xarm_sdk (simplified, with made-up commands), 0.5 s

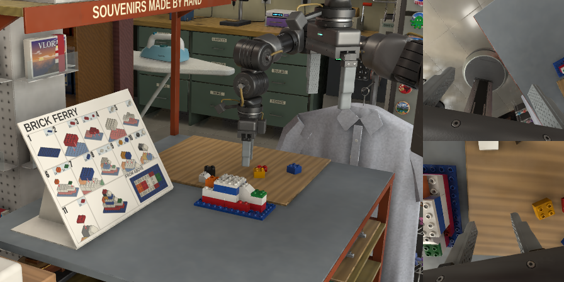R 394 -524 93, 0 0 -100, -47 -88 0, 51. L 458 4 397, 0 0 -100, 0 -100 0, 110. Base. Camera 992 965 639, -30 -91 -30, -95 30 3
right.set_servo_cartesian([394.3, -523.5, 92.9, -179.8, -0.1, -28.4])
right.set_gripper_position(392)
left.set_servo_cartesian([458.3, 4.4, 397.2, -179.9, 0.1, 0.0])
left.set_gripper_position(850)
base.move(0.0, 0.0, 0.0)

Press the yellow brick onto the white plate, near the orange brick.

right.set_servo_cartesian([328.1, -596.3, 62.4, -180.2, 0.1, -15.6])
left.set_servo_cartesian([457.4, 5.1, 397.4, -180.0, 0.0, 0.0])
base.move(-0.1, 0.0, 0.0)
